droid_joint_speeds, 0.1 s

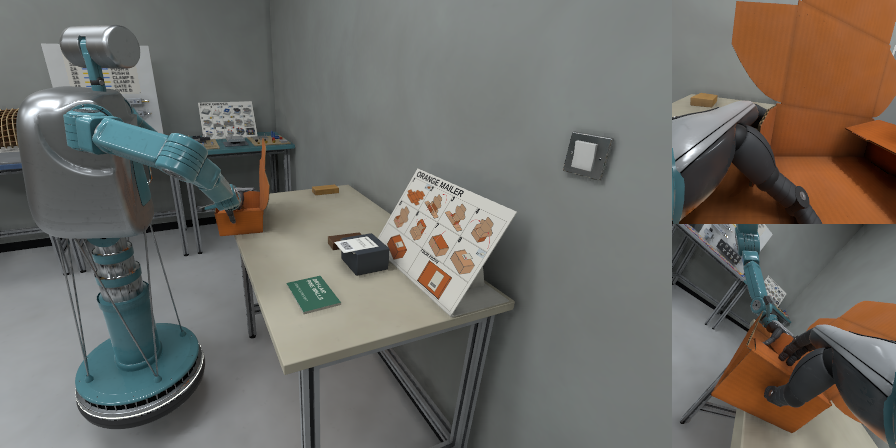R joints 91 47 -126 109 48 11 21, 421 -72 857, 11 43 -89, 26 86 45, 47, tips 15 19 124, 21 80 126, 4 83 125. L joints 40 43 -73 82 45 16 62, 520 103 808, 16 -87 -48, -95 -1 -31, 96, tips 16 37 105, 22 -88 126, 4 -74 126. Torso joints 301. Base. Camera 309 -1383 1366, 33 86 -40, 93 -36 1

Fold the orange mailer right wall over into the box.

[0.21, -0.15, -0.24, -0.08, -0.04, 0.10, 0.16, 0.68, 0.000, 0.000, 0.000, 0.000, 0.000, 0.000, 0.000, 0.000, 0.000, 0.00, 0.00, 0.00, 0.00, 0.00, 0.00, 0.00, 0.00, 0.000, 0.000, 0.000, 0.000, 0.000, 0.000, 0.004, 0.007, -0.010, 0.000, 0.000, 0.000, 0.00]
